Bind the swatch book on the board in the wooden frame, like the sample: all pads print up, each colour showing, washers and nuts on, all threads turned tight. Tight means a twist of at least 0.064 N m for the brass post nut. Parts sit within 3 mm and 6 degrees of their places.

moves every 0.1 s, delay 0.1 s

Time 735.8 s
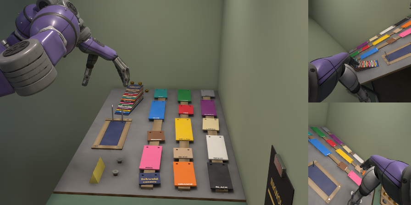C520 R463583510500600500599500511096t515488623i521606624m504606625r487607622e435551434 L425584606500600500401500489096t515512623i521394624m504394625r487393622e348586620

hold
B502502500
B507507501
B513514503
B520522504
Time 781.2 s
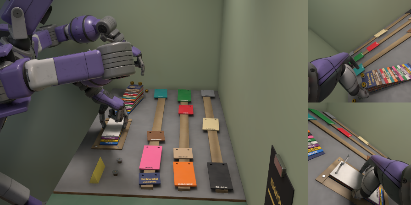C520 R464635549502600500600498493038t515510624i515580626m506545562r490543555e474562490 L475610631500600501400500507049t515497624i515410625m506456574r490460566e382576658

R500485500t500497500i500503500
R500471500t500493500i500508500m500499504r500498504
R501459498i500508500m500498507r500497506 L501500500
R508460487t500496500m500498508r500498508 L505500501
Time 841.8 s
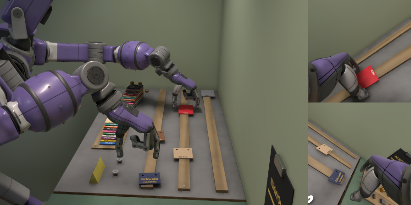C520 R489610452500600500600500493049t515503625i515590625m506544574r490540566e407581408 L530635595502600500400502507046t515496625i514412626m506457574r490460566e437588628

Lt500497500i500504500
Lt500497500i500504500
Lt500497500i500504500
Lt500497500i500504500
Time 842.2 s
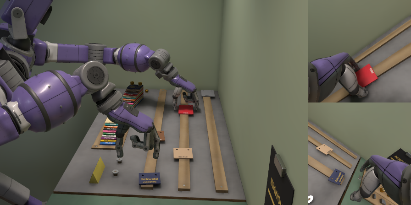C520 R489610452500600500600500493049t515503625i515590625m506544574r490540566e407581408 L530637595502600500400502507041t515492625i514416626m506457574r490460566e437590628

L500499500t500497500i500505500
L500494500t500497500
L498487499t501500500i501501500e500490503
L492476495t501495500i501505500m500500499r500500499
L484468492t500490499i501510499m500500497r500500497
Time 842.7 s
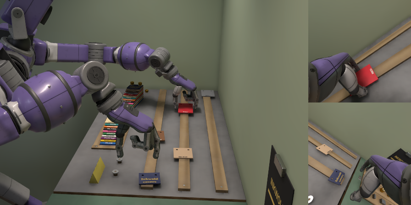C520 R489610452500600500600500493049t515503625i515590625m506544574r490540566e407581408 L530634594502600500400502507037t515490625i515420626m506457574r490460566e437588628

L476464487t500487499i501513498
L468465482500500501500m500500497r500500497
L462472478t501486499i501514498m500500497r500500497
L458480476m500500497e489490512
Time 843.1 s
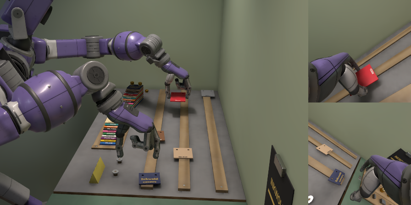C520 R489610452500600500600500493049t515503625i515590625m506544574r490540566e407581408 L520620589502600500400502507035t515489624i515421625m506457571r490460563e433582633

L455489475m500500497r500500497e489494511
L453495474e490496510
L453499473m500500497r500499497e493498507
L454500474
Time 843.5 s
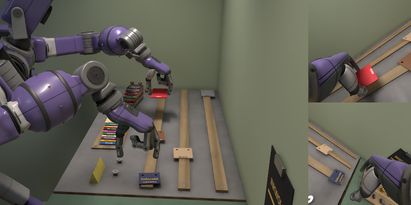C520 R489610452500600500600500493049t515503625i515590625m506544574r490540566e407581408 L502614578502600500400502507035t515489625i515421625m506457568r490460559e429579638

L453499473m500500497r500499498
L454499474
L453500473m500499498r500499499
L455501475e509496492
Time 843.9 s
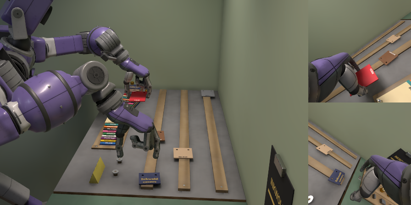C520 R489610452500600500600500493049t515503625i515590625m506544574r490540566e407581408 L482613568502600500400502507035t515489625i515421625m506457565r490459557e428579639

L462505478e510496491
L471510483e510502490
L484512490
L494511496
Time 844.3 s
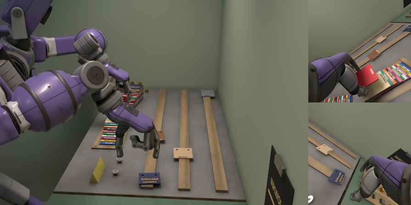C520 R489610452500600500600500493049t515503625i515590625m506544574r490540566e407581408 L466615559502600500400502507035t515489625i515421625m506456563r490458556e432579635

L498506499
hold
hold
hold
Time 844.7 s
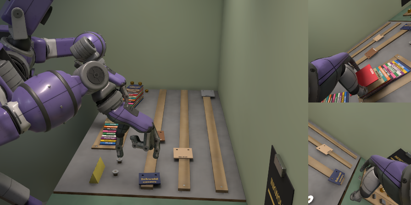C520 R489610452500600500600500493049t515503625i515590625m506544574r490540566e407581408 L464618557502600500400502507035t515489625i515421625m506456563r490458556e433581635

hold
L501502501
L501504501
L501506501
L500506500
L500506500
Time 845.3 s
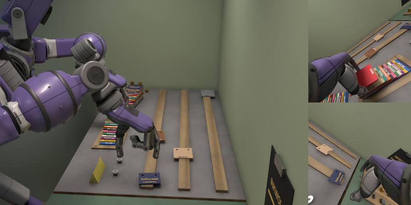C520 R489610452500600500600500493049t515503625i515590625m506544574r490540566e407581408 L465620558502600500400502507035t515489625i515421625m506456563r490458556e432582635

L500506500
L500504500
hold
hold
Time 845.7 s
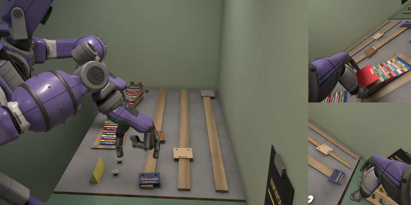C520 R489610452500600500600500493049t515503625i515590625m506544574r490540566e407581408 L465622558501600500400501507035t515489625i515421625m506456563r490458556e432583635

L500504500
L500507500
L500510500499500501500
L500511500
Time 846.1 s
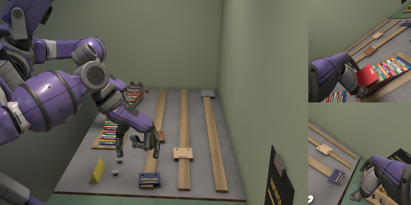C520 R489610452500600500600500493049t515503625i515590625m506544574r490540566e407581408 L465624558501600500400501507035t515489625i515421625m506456563r490458556e432584635

L500509500
L500506500t500485498m500499499r500499499
L500503500
hold
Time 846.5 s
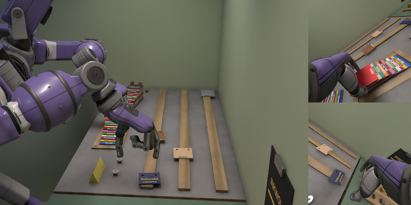C520 R489610452500600500600500493049t515503625i515590625m506544574r490540566e407581408 L465628558501600499400501507036t515489624i515421625m506455563r490457556e431587635

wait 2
Lt500493500i501507500
Lt501500500i500501500
L501499500t500501500i500499500
L501498500t500502500i500499500
L500494500t500502500i500498500
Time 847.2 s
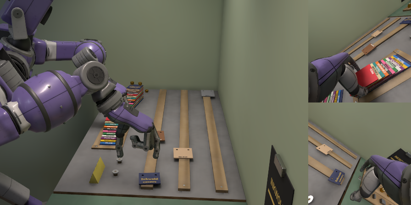C520 R489610452500600500600500493049t515503625i515590625m506544574r490540566e407581408 L465628558501600499400501507038t515490624i515420625m506455563r490457555e431587635

L500487500t500502500i500497500
L500475502t500507500i500491500m500501504r500502504e501482503
L501468508t500505500m500502507r500503506
L502474524500497500500m500501508r500502508
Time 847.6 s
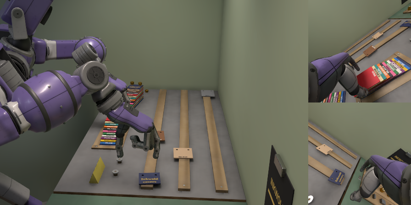C520 R489610452500600500600500493049t515503625i515590625m506544574r490540566e407581408 L465622558501600499400501507043t515493624i515416626m506455563r490457556e431583636

L504484541500494500500m500501507
L505492551500493500500m500500505r500500504
L505497552501494500500r500500503
L505498553501494500500e453497526
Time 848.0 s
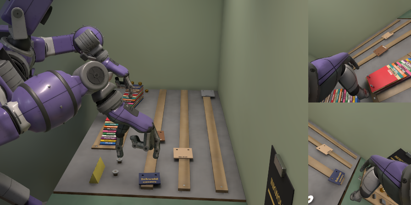C520 R489610452500600500600500493049t515503625i515590625m506544574r490540566e407581408 L466614570501600499400501502048t515497624i515410625m506457572r490459564e420579645

L505498551501493500500m500500501e456495521
L505498551501493500500e459497516
L506498552501493500500e461498513
L506499552501494500500e463497510
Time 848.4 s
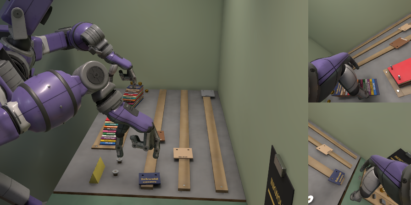C520 R489610452500600500600500493049t515503625i515590625m506544574r490540566e407581408 L468613595501600500400501491048t515497624i515410625m506457574r490459566e401578655

L505498549501494499500
L504499542500494499500
L503499535500495500500
L503499524
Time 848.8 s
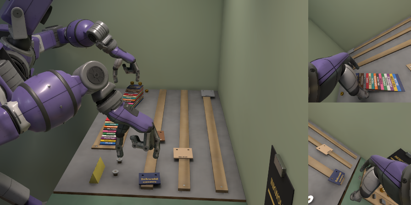C520 R489610452500600500600500493049t515503625i515590625m506544574r490540566e407581408 L470612616502600501402502482048t515497624i515410625m506457574r490459566e387577658

L502499515501498500500
hold
hold
L500500500
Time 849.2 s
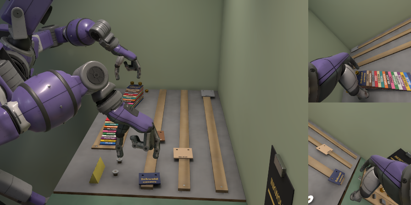C520 R489610452500600500600500493049t515503625i515590625m506544574r490540566e407581408 L471612623501600501402501479048t515497624i515410625m506457574r490459566e384576658

hold
B500500499
B504500490
B510501474
B516501456
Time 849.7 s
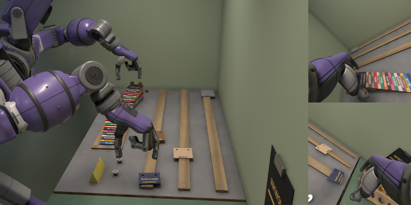C520 R488610450500600500600500491049t515503625i515590625m506544574r490540566e406581408 L473612621502600501402502481048t515497624i515410625m506457574r490459566e385576658

B521501444
B523501438
B523501438
B520501446
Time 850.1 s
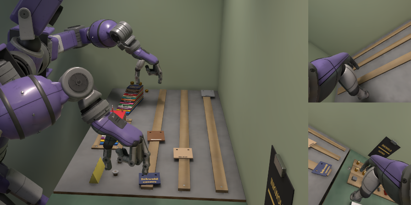C520 R483610433500600500597500475049t515503625i515590625m506544574r490540566e395581406 L496612604501600501400501497048t515497624i515410625m506457574r490459566e413576656

B515501459
B508500477
hold
hold
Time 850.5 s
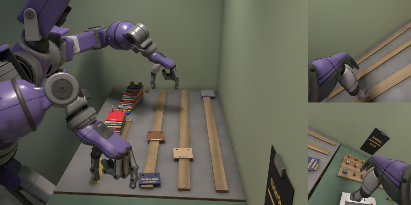C520 R478610423500600500594500465049t515503625i515590625m506544574r490540566e386581405 L509612592501600501400501508048t515497624i515410625m506457574r490459566e435576650

hold
hold
hold
hold
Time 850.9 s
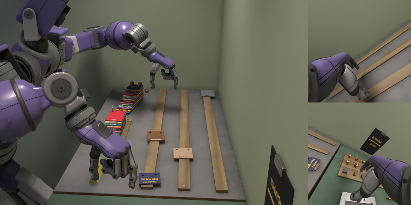C520 R478610423500600500594500465049t515503625i515590625m506544574r490540566e386581404 L508612592502600501400502508048t515497624i515410625m506457574r490459566e434576650

hold
L504500505
L510501510
L519501520
L527502528
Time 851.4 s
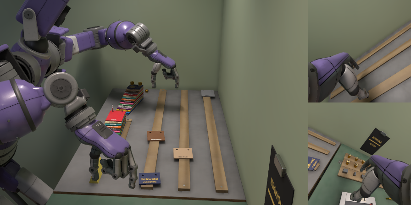C520 R477610423500600500594500465049t515503625i515590625m506544574r490540566e386581404 L510612594502600501400502508048t515497624i515410625m506457574r490459566e434576651

L533502535
L536503538
L538503539
L538503540500499499500
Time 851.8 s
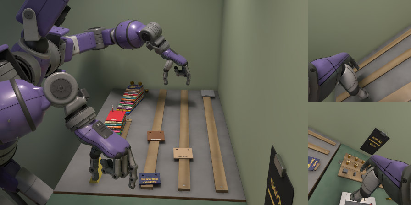C520 R477610423500600500594500465049t515503625i515590625m506544574r490540566e386581404 L524613608501600501400501508048t515497624i515410625m506457574r490459566e436577650

L537503539
L537505539
L536510538e523501487
L536515537
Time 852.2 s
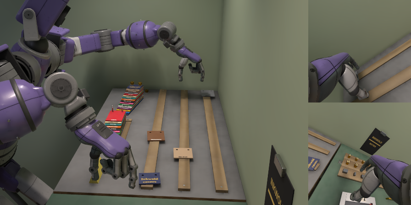C520 R477610423500600500594500465049t515503625i515590625m506544574r490540566e386581404 L540614625501600500400501507048t515497624i515410625m506457574r490459566e444579646

L535520536
L531527532
L523530524
L516529516
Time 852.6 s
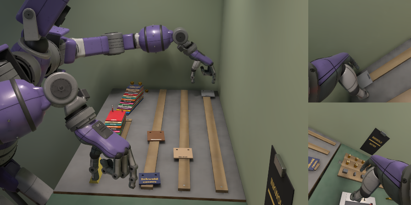C520 R478610423500600500594500465049t515503625i515590625m506544574r490540566e386580404 L554623640501600500400501507048t515497624i515410625m506457574r490459566e456581637

L508522508
L503514503
L501506501
hold
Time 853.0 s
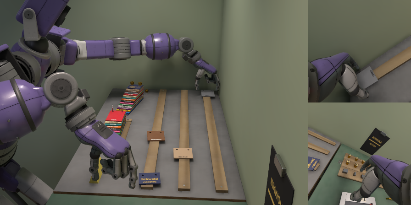C520 R478610423500600500594500465049t515503625i515590625m506544574r490540566e386580404 L558633645502600500400502507048t515497624i515410625m506457574r490459566e462585632

hold
hold
hold
L501507499t500495500i500504500
L502513499
